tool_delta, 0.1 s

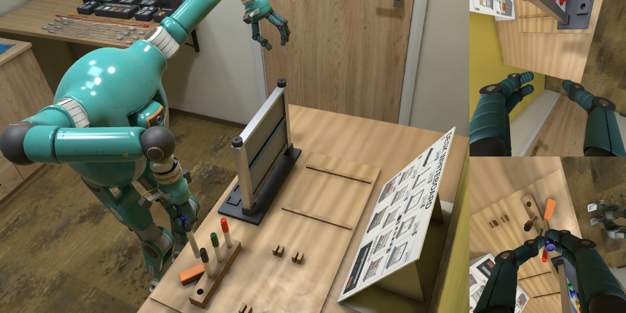R -227 771 677, 3 100 -4, -66 5 75, 4, tips 0 -12 145, 12 6 146, -12 12 147. L 41 641 1268, 40 89 -21, -78 46 43, 45, tips 0 32 146, 12 -30 146, -12 -30 147. Base. Camera 980, -9 65 75, 99 14 0

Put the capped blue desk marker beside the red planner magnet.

R455532492505497500496t500513493i500493497m500486494 L500500500t500499500i500500500m500501500 B500500500
